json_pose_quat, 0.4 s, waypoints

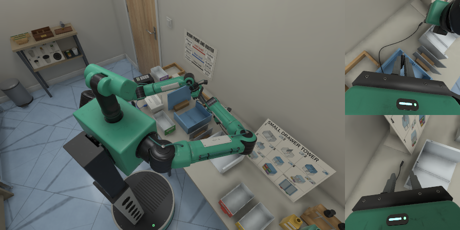R 640 -331 157, 15 -62 -77, -97 -26 2, 38. L 685 -103 213, 17 -55 -82, -96 -29 -1, 10. Base. Camera -166 -516 1190, 48 41 -77, 63 -78 -2
{"right": {"position": [0.640, -0.331, 0.157], "rotation": [0.213, 0.749, -0.570, 0.262], "gripper": 0.038}, "left": {"position": [0.685, -0.103, 0.213], "rotation": [0.178, 0.765, -0.568, 0.245], "gripper": 0.010}, "base": [0.000, 0.000, 0.000]}

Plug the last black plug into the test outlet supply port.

{"right": {"position": [0.685, -0.376, 0.106], "rotation": [0.235, 0.614, -0.728, 0.194]}, "left": {"gripper": 0.000}}
